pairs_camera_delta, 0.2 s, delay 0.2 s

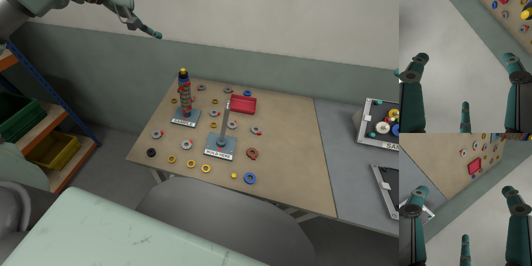R 465 -97 328, -26 -10 96, -25 -95 -17, 142, tips 0 -82 147, 71 41 147, -71 41 147. L -107 -355 435, 71 -32 63, -22 74 63, 142, tips 0 82 147, 71 -41 147, -71 -41 147. Base. Head 19 53. Camera 579, 0 -60 -80

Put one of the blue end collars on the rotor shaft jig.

R: position x=+0 y=+0 z=+1 thumb thumb_x=+0 thumb_y=+0 thumb_z=+0 index index_x=+0 index_y=+0 index_z=+0 middle middle_x=+0 middle_y=+0 middle_z=+0 | L: position x=-25 y=+43 z=+17 rotation rx=-9.0 ry=-6.9 rz=+9.4 index index_x=+0 index_y=+0 index_z=+0
